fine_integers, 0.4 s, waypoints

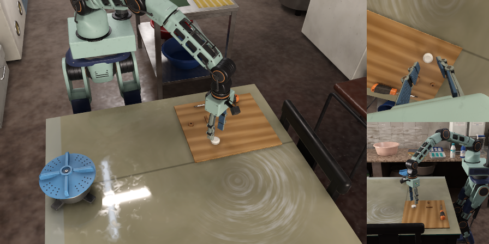R 549 383 75, -1 1 -100, 58 -81 -2, 55. Base. Camera 1370 12 1009, -68 20 -71, 26 96 2
54896,38316,7487,-29788,-9566,155,5522,0,0,0

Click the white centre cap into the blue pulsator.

55158,38442,3704,-29793,-9635,41,5523,-8,-8,-1
